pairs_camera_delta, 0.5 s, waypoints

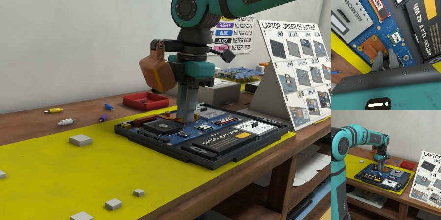R 42 10 849, -10 96 27, 52 28 -81, 18. Camera 1086, 10 -96 -27

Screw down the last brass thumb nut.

position x=+0 y=+0 z=+0 rotation rx=+6.5 ry=-66.4 rz=-18.5
